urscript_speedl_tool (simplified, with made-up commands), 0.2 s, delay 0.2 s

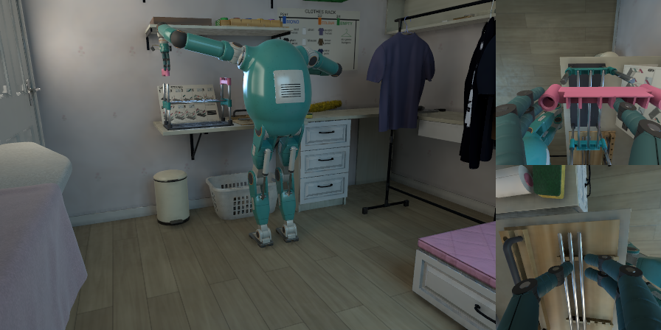R 293 181 2569, -5 99 14, 33 15 -93, 16, tips 0 -16 144, 12 17 145, -12 16 145. L -504 -61 2258, 1 100 0, -29 0 96, 99, tips 0 59 146, 12 -57 147, -12 -58 147. Base. Camera 1067, -1 24 97, 100 2 0

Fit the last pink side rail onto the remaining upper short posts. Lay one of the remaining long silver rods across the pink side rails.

right: speedl(in_tool([-0.001, 0.005, 0.110, 0.00, 0.00, 0.00]), a=5)
right: rq_move(210)
right: set_thumb([0.000, 0.000, 0.000])
right: set_index([0.000, 0.000, 0.000])
right: set_middle([0.000, 0.000, 0.000])
left: speedl(in_tool([0.003, 0.006, 0.001, 0.00, 0.00, 0.00]), a=5)
left: rq_move(84)
left: set_thumb([0.000, 0.000, 0.000])
left: set_index([0.000, 0.000, 0.000])
left: set_middle([0.000, 0.000, 0.000])
set_base([0.000, 0.000, 0.00])
